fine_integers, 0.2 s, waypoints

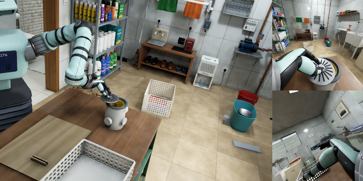R 519 -246 277, 30 95 -6, 91 -27 30, 81, tips 13 -10 103, 18 89 104, 3 90 105. L 577 381 174, 58 45 -68, 62 -78 0, 3, tips 13 -28 105, 14 -50 106, 6 -37 56. Base. Camera 1340 -187 726, -63 62 -47, 62 76 16
51864,-24646,27717,-13559,-13617,-15993,8060,1259,-1033,10330,1784,8897,10429,338,8961,10529,57690,38071,17445,-25132,-8754,-10993,279,1334,-2808,10460,1372,-5027,10592,556,-3669,5621,0,0,0

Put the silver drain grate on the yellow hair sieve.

51861,-24653,27716,-13549,-13625,-16001,8060,1258,-1031,10331,1784,8896,10429,337,8960,10529,59181,41039,16931,-24662,-9283,-10957,0,1452,-3472,10272,1442,-4398,10411,552,-3666,5655,-3,3,0
